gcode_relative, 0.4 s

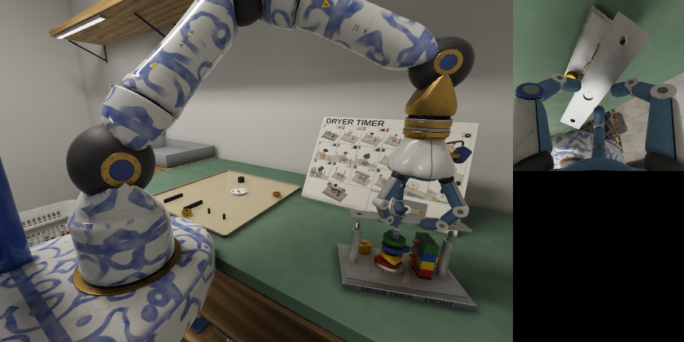R 353 -372 117, 1 0 -100, -93 -36 -1, 44, tips 0 -36 135, 23 14 132, -23 15 132. Base. Camera -96 -367 320, 79 55 -29, 57 -82 0

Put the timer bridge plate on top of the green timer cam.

G91 G1 X-1.6 Y-0.4 Z-4.6 A1.4 B-3.5 C0.0 S29.4
